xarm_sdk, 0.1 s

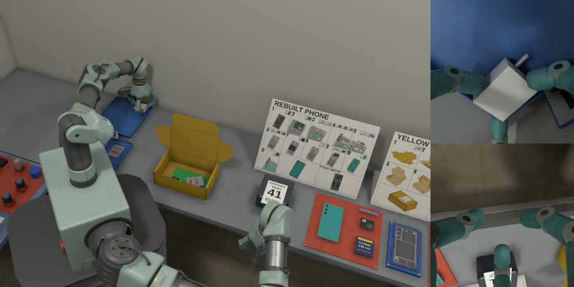R 465 -204 961, 1 26 -97, -22 94 25, 40, tips 0 -28 147, 25 14 146, -24 14 146. L 396 710 822, 0 0 -100, -49 87 0, 45, tips 0 33 133, 22 -13 131, -26 -19 134. Base. Camera -33 -793 2151, 34 62 -71, 90 -43 6
right.set_servo_cartesian([465.1, -204.1, 961.0, 165.5, 3.8, -167.6])
right.set_gripper_position(239)
right.move_thumb(0.0, -27.8, 146.8)
right.move_index(24.5, 14.3, 146.4)
right.move_middle(-24.1, 13.8, 146.3)
left.set_servo_cartesian([396.1, 710.0, 821.9, 179.8, -0.1, -150.4])
left.set_gripper_position(267)
left.move_thumb(0.0, 33.0, 133.0)
left.move_index(22.4, -12.7, 131.3)
left.move_middle(-26.3, -18.7, 133.6)
base.move(0.0, 0.0, 0.0)

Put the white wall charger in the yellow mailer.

right.set_servo_cartesian([465.1, -204.5, 961.0, 165.4, 3.9, -167.7])
right.set_gripper_position(240)
right.move_thumb(0.0, -27.9, 146.8)
right.move_index(24.6, 14.3, 146.3)
right.move_middle(-23.8, 14.3, 146.2)
left.set_servo_cartesian([394.1, 707.6, 867.0, 179.9, 0.0, -156.3])
left.set_gripper_position(180)
left.move_thumb(0.0, 23.4, 130.2)
left.move_index(16.7, -9.2, 128.0)
left.move_middle(-15.5, -8.8, 126.9)
